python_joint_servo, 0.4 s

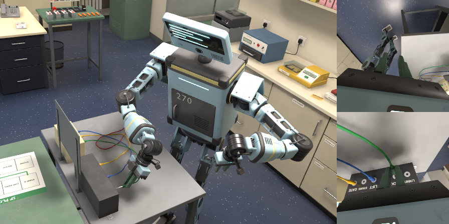R joints 88 3 -92 68 45 -85 95, 587 -18 68, 46 -23 -85, 41 91 -2, 13. L joints 65 70 -50 122 101 -97 -83, 325 302 166, -22 -25 -94, 74 -67 0, 29. Torso joints 494. Base. Camera 1479 649 1196, -73 -41 -54, -55 83 11
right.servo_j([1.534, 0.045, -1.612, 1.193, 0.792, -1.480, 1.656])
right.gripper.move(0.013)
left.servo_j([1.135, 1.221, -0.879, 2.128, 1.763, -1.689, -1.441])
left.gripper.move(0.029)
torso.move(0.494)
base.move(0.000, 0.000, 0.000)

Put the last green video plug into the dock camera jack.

right.servo_j([1.534, 0.050, -1.626, 1.120, 0.820, -1.410, 1.592])
right.gripper.move(0.000)
